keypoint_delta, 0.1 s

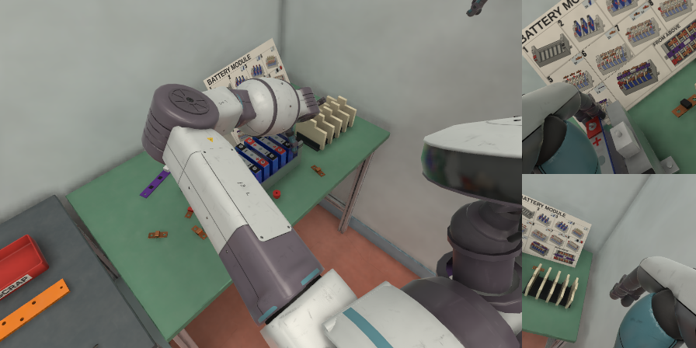R 575 305 760, 0 100 0, -50 0 87, 119, tips 21 -13 152, 30 130 154, 6 130 155. L 44 744 830, -1 100 2, 70 2 -71, 119, tips 21 26 145, 30 -138 149, 6 -137 150. Base. Camera 850, -1 75 66, 100 2 0

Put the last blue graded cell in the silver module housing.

R500499500t500500500 L500499499500500500500500500t498482505i499525507m500510502 B500500500
